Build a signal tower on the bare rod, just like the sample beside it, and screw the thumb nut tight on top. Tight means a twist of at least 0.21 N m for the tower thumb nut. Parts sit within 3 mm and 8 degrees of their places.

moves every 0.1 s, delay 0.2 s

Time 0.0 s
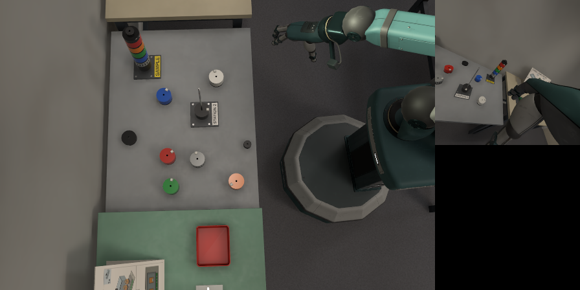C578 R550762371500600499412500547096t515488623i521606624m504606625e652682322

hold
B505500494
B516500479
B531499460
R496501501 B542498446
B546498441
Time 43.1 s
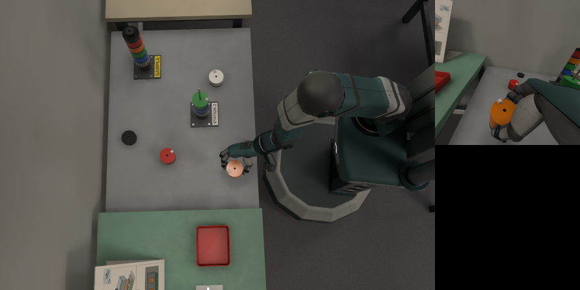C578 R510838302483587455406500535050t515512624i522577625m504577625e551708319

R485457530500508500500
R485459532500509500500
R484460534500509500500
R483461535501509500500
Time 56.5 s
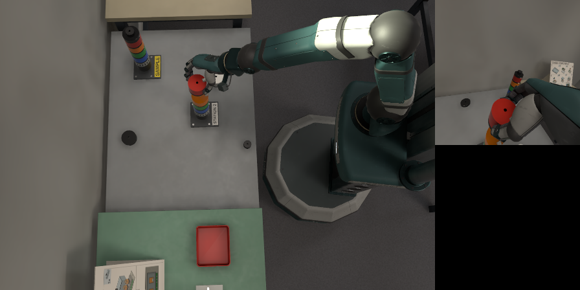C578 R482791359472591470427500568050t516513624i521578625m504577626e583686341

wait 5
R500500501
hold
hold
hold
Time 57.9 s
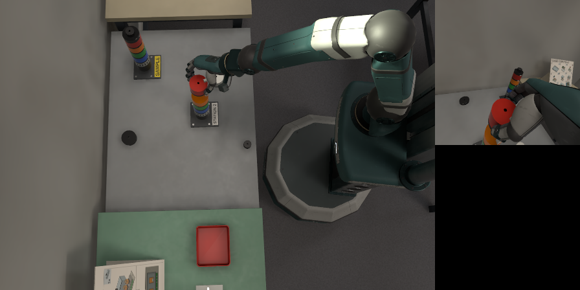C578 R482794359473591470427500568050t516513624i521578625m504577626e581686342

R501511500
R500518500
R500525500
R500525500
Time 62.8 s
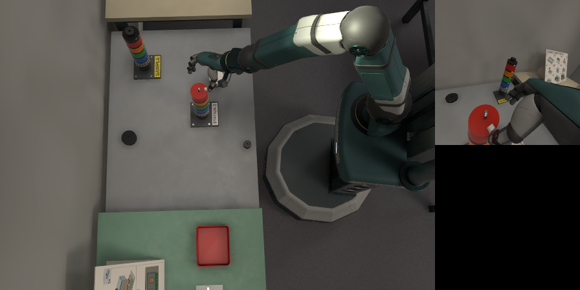C578 R483808369470591472432500574071t514502624i521588625m504589626e572692347

R493503508t502504500
R491503507
R490503506t504504501
R490503504t505503501
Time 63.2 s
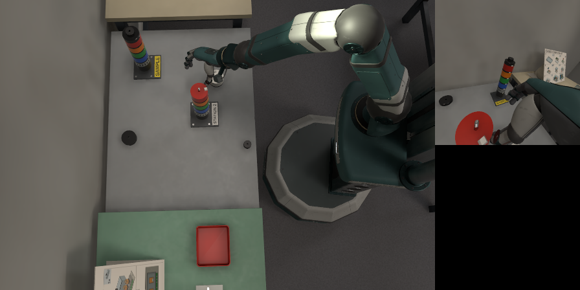C578 R480809373470591473434500575069t512505624i521588625m504589626e570693349

R491503502
R490503501t506501501
R490503500t505498500
R490502501t505497500
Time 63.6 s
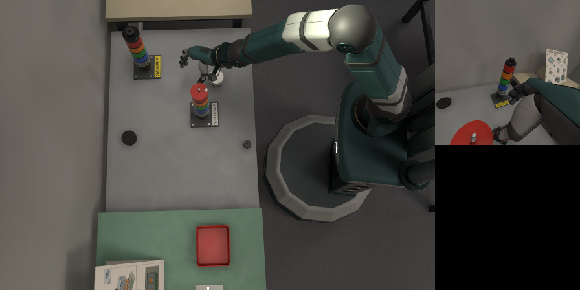C578 R475810374470591473433500575064t514510625i521588625m504589626e567695350

R489496516500502500500t505496500
R488490531500504500500t502496500
R493492527500504500500t498497500
Rt497498500
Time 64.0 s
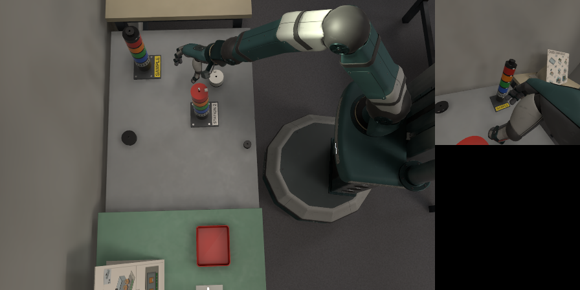C578 R471809378469591473435500576067t519507625i521588625m504589626e564697351

R500499502
Rt498500500
hold
Rt499498500i499503501m500494498
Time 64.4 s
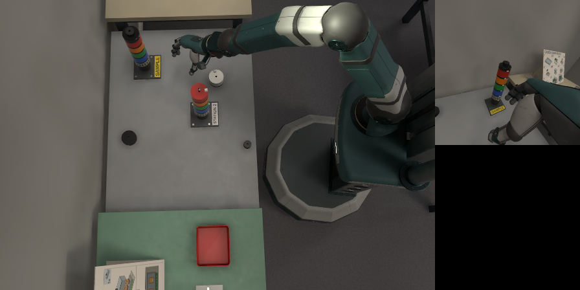C578 R469808383469591474437500577069t516505625i521588625m504589626e564698353

Rt499493500i497508500m500477490
Rt499487499i495513499m501463472
Rt500486498i495513498m502463460
Rt501489498i497509498m502478461
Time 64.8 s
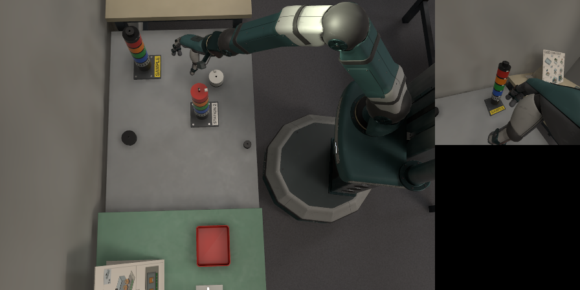C578 R469808383469591474437500577068t515501625i520594626m504574620e564698353

Ri498504499m501491476
hold
Rm500499496
Rm500500498
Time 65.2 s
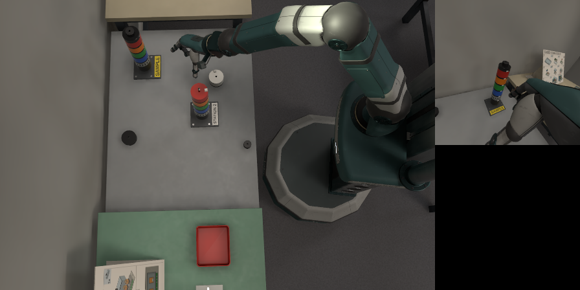C578 R469807383469591474437500577071t515488623i515604624m506544577e564698353

hold
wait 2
R494502500502497498500t499510502i500495502
R487505500504493496500i500489502
R480508499506489494500t500509501i500489501
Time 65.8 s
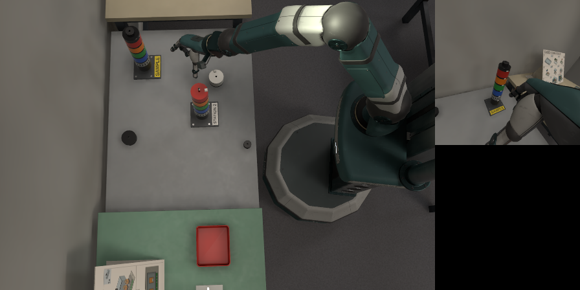C578 R469808383469591474436500577072t516488623i515605624m506543574e564698353

R477510496507487493500t500505500i500495500
R477511492508485493500t500503500i500497500
R479512489508485494500
R480513486508485495500t500506501i500493501m500500498
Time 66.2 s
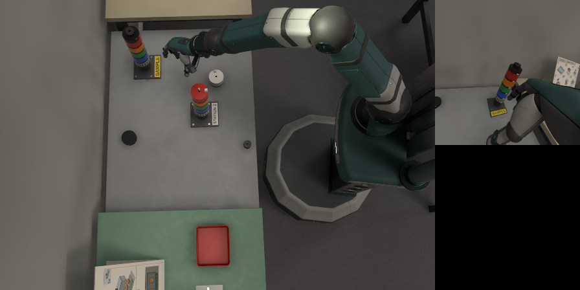C578 R461811382481596479425500566055t515499624i515594625m506543574e558703354

R481513484508484495500t500503500i500498500m500500499
R482513482508484496500t500507500i500495500m500500498
R484513480508484496500t500511500i500491500m500500497
R485514478508483497500t500498499i500503499m500500501
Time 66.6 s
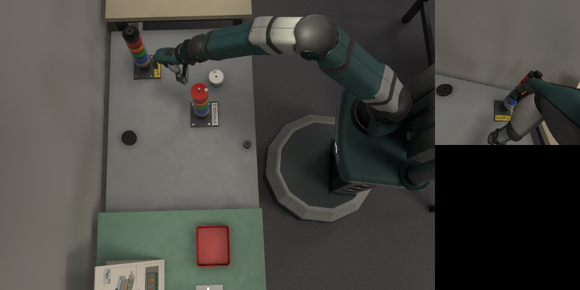C578 R454817377494599487412500547049t515503625i515590626m506544573e551710353

R485515477509483498500
R485515476508484498500
R485515476508484499500t500496500i500503500
R486516475509484499500
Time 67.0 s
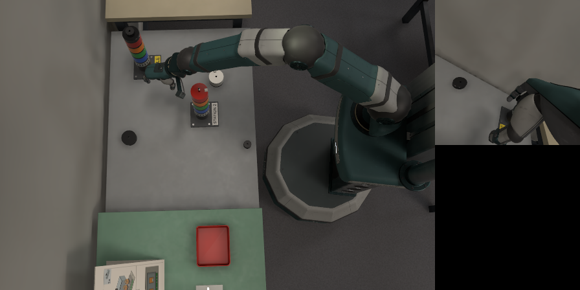C578 R447823369500600499403500524049t515504624i515591625m506543574e545716350

R486517474509484500500
R486517473509484500500
R486517473509484500500
R487518473509484501500
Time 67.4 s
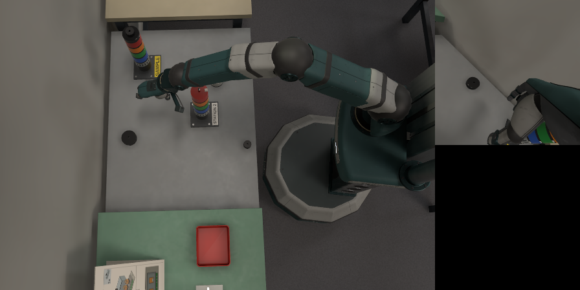C578 R441830359500599512400500501052t515501624i515592625m506544574e540723346

R487519473509484502500
R487519472509484503500
R486520473509484503500
R486520473509484503500
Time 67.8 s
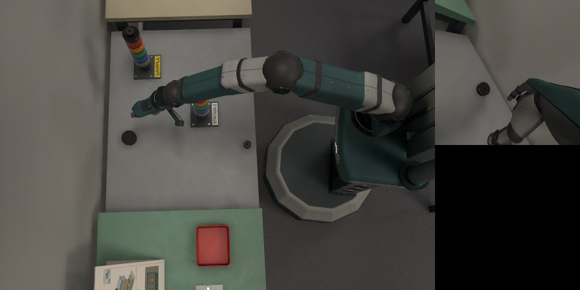C578 R435837349494597524403500477052t515501624i515592625m506544574e535730341

R486521474509485504500
R486522475510485505500
R486523476510485506500
R486524478510486507500
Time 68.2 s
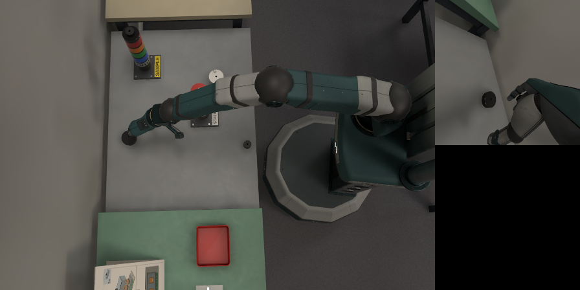C578 R429846338483592535410500456052t515501624i515592625m506544574e532739336

R486524481510487508500
R487523486510488508500
R488522492510489509500
R491518496508492508500
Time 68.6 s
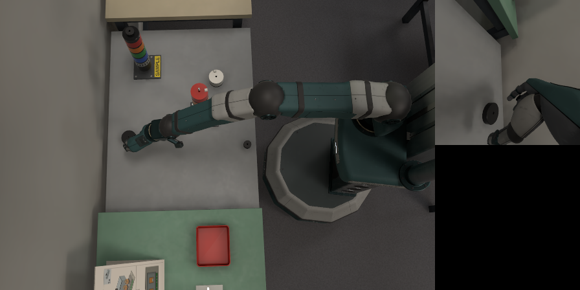C578 R422855330467584543421500439052t515501624i515592625m506544574e529751331

R494512499506495506500
R497505500503497503500
hold
hold
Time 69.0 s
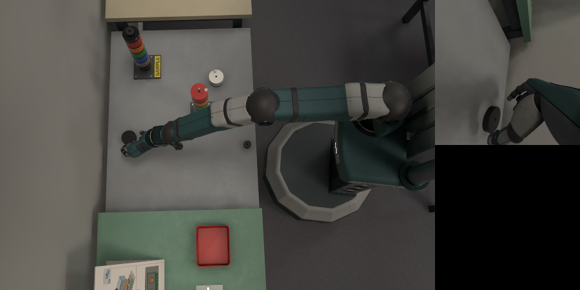C578 R418862329455576547428500431052t515501624i515592625m506544574e528761330

R495508504500501500500
R490515509t500505500i500495500
R489519512500502500500
R490515510t500505500i500495500
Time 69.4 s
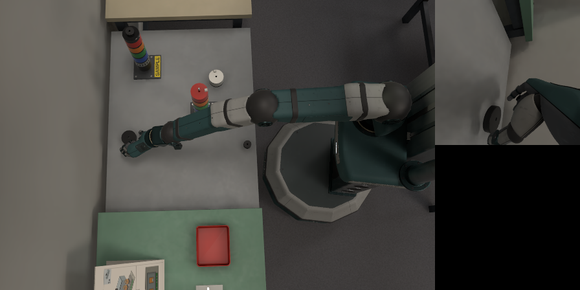C578 R417864330455575548427500431052t515501624i515592625m506544574e528764330

R494509506t500505500i500495500
Rt500505500i500495500
Ri500495500
Rt500504500i500495500
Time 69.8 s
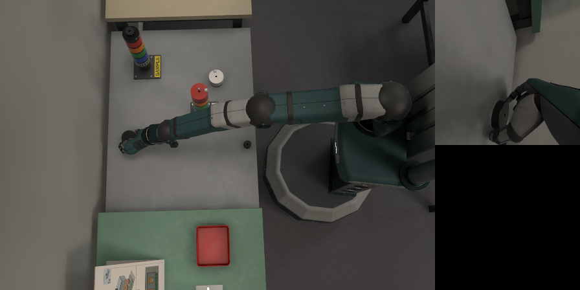C578 R413869334456575549426500432042t515507624i515585625m506544574e528776332

Rt500504500i500495500
Rt500504500i500495500
Rt500499500i500499500
Rt500504500i500496500
Rt501509499i501491499m500500497
Rt501514499i501487498
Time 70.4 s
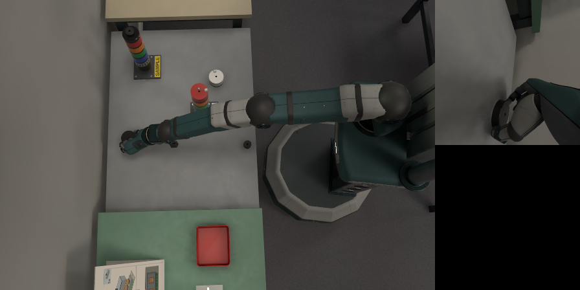C578 R414869334455575549426500432036t515511624i515579626m506544574e528776332

Rm500500497
Rt501515499i501486498m500500497
Rm500500497
Rm500500497
R500498500m500500497
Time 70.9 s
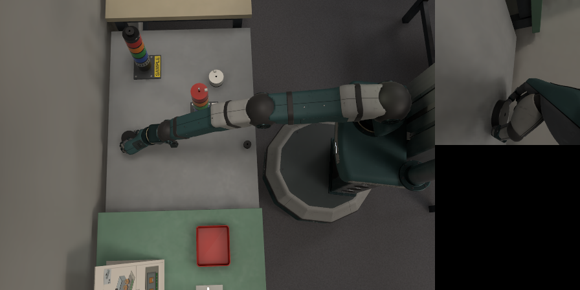C578 R414869334455575549426500432033t515513624i515578625m506544570e528776332

R501487500
R502474501m500500497
R508460503500501500500
R515454506m500500497
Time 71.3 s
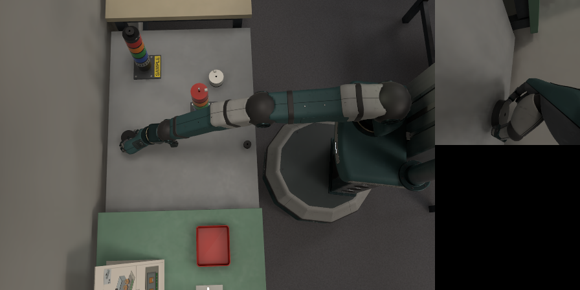C578 R414866334455575549426500432033t515513625i515578625m506544566e528774332

R522452509500501500500
R526453511500502500500
R528454511m500501499
R529454512500502499500
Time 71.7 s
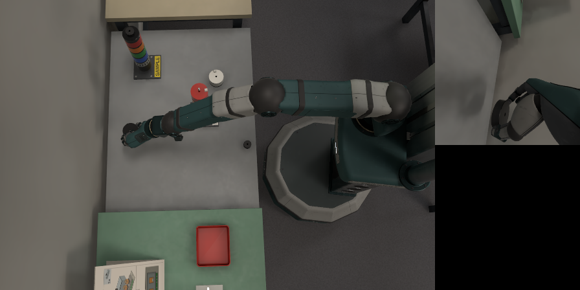C578 R421847336455575549426500433033t515513625i515578625m506544563e529750332

R530456513500502499500
R531457514500502499500
R533459514500503499500
R534459515
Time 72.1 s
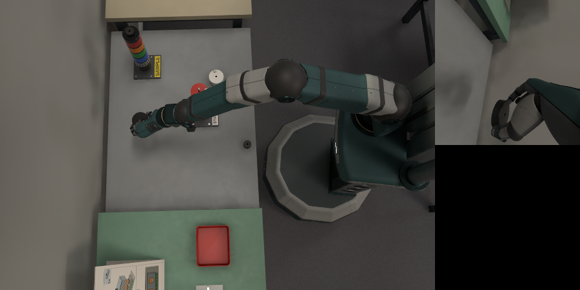C578 R433828340456575550424499435033t515513625i515578625m506545563e537727334

R535460515500503499500
R535461515500503499500
R537462516500503499500
R539464516500503499500
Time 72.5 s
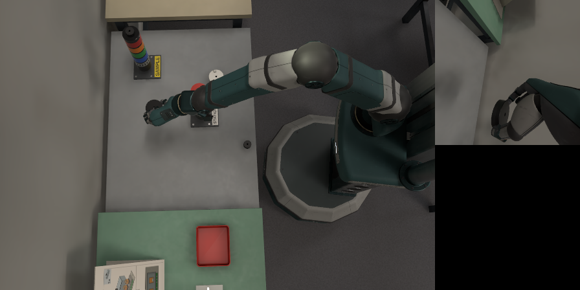C578 R447812346458575551422499438033t515513625i515578625m506545563e549708336

R541467516500504500500
R543471517500504500500
R545478517500504499500
R544487516500504499500
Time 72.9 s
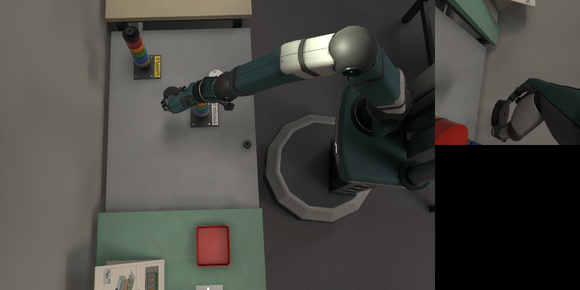C578 R464797352460575553419499441033t515513625i515578625m506545563e566694337

R535500513500503499500
R523509509500502499500
R511510506
hold
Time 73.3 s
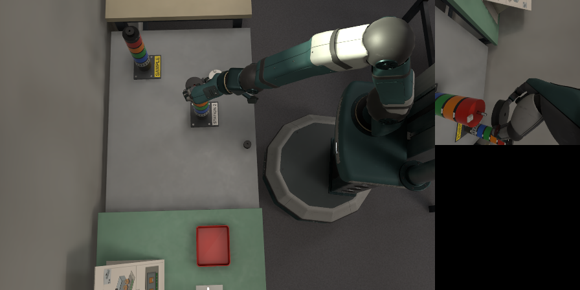C578 R480794356463575555416500445033t515513625i515578625m506545563e580687338

hold
R500499501500500500500
hold
hold
hold
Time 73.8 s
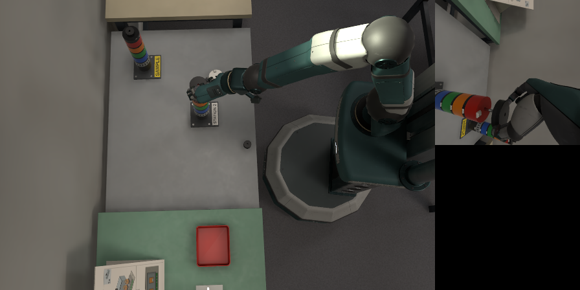C578 R482795358464575555416500446033t515513625i515578625m506545563e580686338

R500500501
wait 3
R500506499
R500512499
R500514499
R500512500
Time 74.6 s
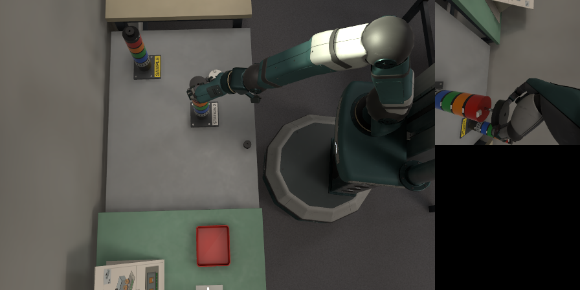C578 R482796358464575556416500446033t515513625i515578625m506545563e580687338

R500510500
R500510500t500511499i501490499
R500508500t500504500i500496500
Rt500499500i500501500
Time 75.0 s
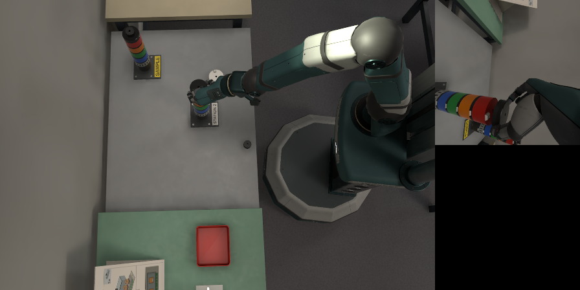C578 R482801358464575555416500446033t515513625i515578625m506545563e576689339

Rt500497500i500503500
Rt500495500i500505500
Rt500491500i500510500m500499505
Rt500494500i500508500m500498507
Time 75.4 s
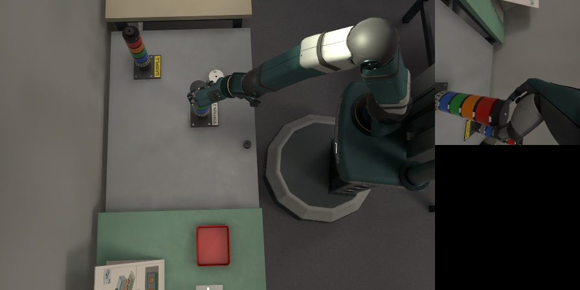C578 R482803357464575555416500446036t515511625i515580625m506545563e574689339

Rt500497500i500504500m500499509
hold
Rt500501500m500501505
hold
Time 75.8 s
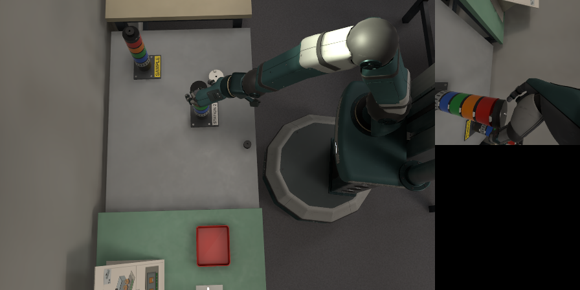C578 R482803358464575555416500446047t515504625i515589625m506543569e574689339

hold
R503495502
R505492503500501500500
R507496503
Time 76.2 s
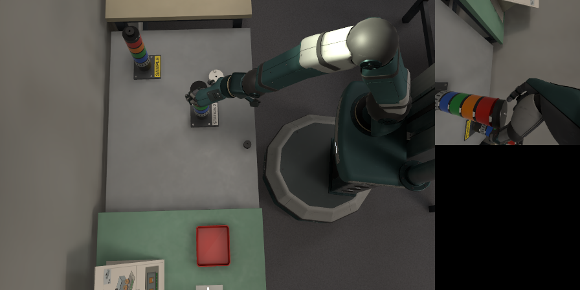C578 R482803358464575555416500446046t515505625i515588626m506544574e574689339

R506502502
R506504499
R507502495
R509500493500499500500
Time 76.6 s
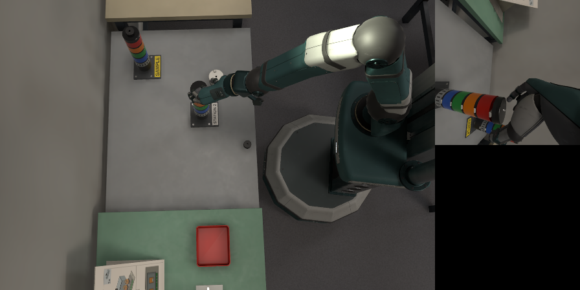C578 R484802358465575556416500446046t515505625i515588626m506544574e577688339

R510499494
R510499496
R511499497
R512499499
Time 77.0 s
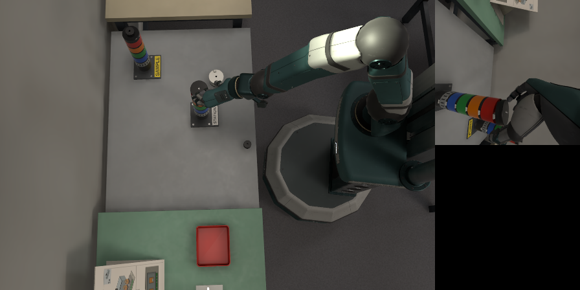C578 R488802356464575555416500445047t515505625i515589625m506544574e578687338

R512499501
R512499503500501500500
R511499505
R510499507500502500500
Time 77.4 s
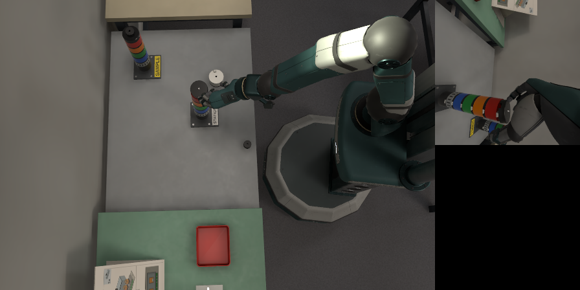C578 R492802355464575555416500446046t515505625i515589625m506544574e582686338

R509499508500502500500
R507499510500503500500
R505499511500503499500
R504500511500503499500
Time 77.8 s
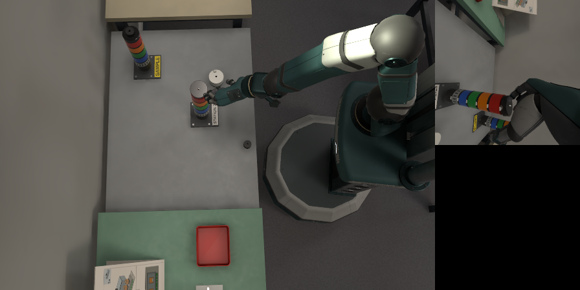C578 R497801358465575556415499447046t515505625i515589626m506544574e585685338

R503500511500503500500
R507499508
R511498504
R510498501
